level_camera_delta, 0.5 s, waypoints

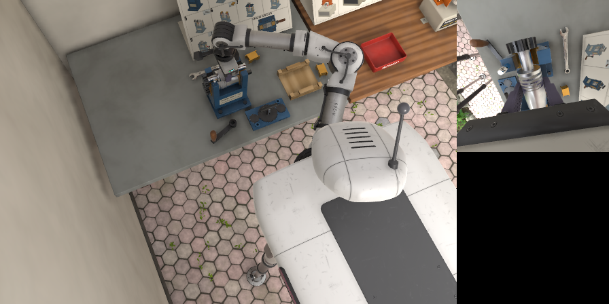R -24 1399 787, 0 100 0, -39 0 92, 41. Base. Camera 1587, -1 94 34, 100 1 0

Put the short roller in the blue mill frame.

R500509499500500500460
